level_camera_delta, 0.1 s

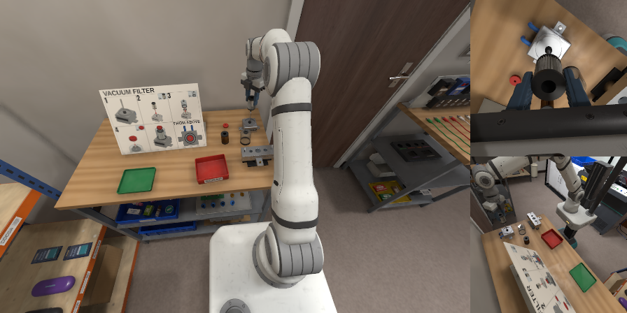R 80 476 712, 0 100 0, 70 0 -72, 39. Camera 657, 0 79 61, 100 0 0

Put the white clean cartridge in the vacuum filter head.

R499523499500500500491
